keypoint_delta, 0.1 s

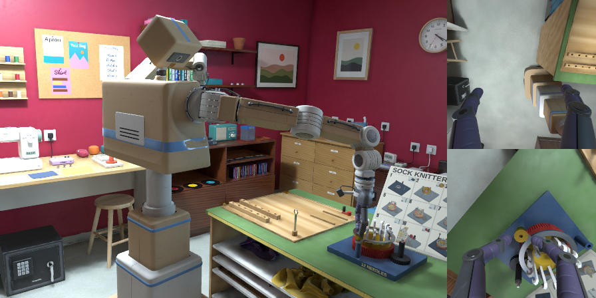R 464 480 1150, 0 100 0, 15 0 99, 32, tips 0 -25 146, 0 24 147. L -119 217 1885, 0 100 0, 71 0 -71, 126, tips 0 75 146, 0 -74 147. Base. Camera 1380, 0 19 98, 100 -2 0

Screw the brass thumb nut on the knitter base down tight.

R499500500t500501500i500500500 L500500500 B500500500
